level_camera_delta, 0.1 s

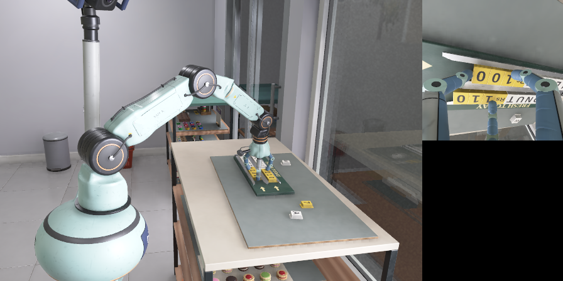R 205 607 1459, 3 97 23, 11 -23 97, 77, tips 0 -47 147, 40 23 147, -40 23 147. Base. Camera 658, 0 31 95, 100 -1 0

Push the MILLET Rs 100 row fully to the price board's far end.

R500497495500500500499t500502500i500500500m499500500 B500500500
